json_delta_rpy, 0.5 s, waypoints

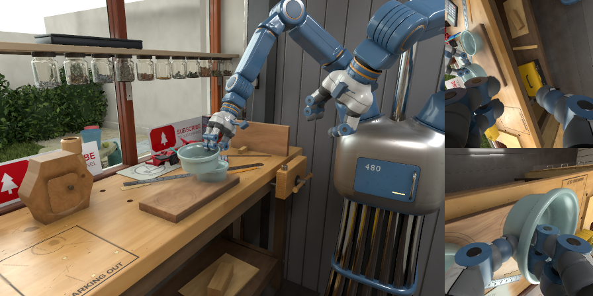R 498 -466 187, 56 -7 -82, 81 -15 57, 4, tips 0 -12 115, 15 16 117, -15 14 120. L 566 -114 319, -18 -51 -84, 27 79 -54, 36, tips 0 30 116, 15 -29 117, -15 -28 117. Camera 1233 47 441, -80 -53 -28, -55 83 0

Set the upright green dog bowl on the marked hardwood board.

{"right": {"position": {"x": 35.7, "y": -36.5, "z": -40.0}, "rotation": {"roll": -0.6, "pitch": 1.4, "yaw": -18.9}, "grip": 0.00, "thumb": {"thumb_x": 0.0, "thumb_y": 13.0, "thumb_z": -9.0}, "index": {"index_x": 3.0, "index_y": -13.1, "index_z": -8.0}, "middle": {"middle_x": -4.0, "middle_y": -17.1, "middle_z": -11.0}}, "left": {"position": {"x": -0.9, "y": -0.7, "z": 0.3}, "rotation": {"roll": -0.3, "pitch": 0.1, "yaw": 0.1}, "thumb": {"thumb_x": 0.0, "thumb_y": -0.1, "thumb_z": 0.0}, "index": {"index_x": 0.0, "index_y": 0.3, "index_z": 0.3}, "middle": {"middle_x": 0.0, "middle_y": 0.1, "middle_z": 0.0}}}
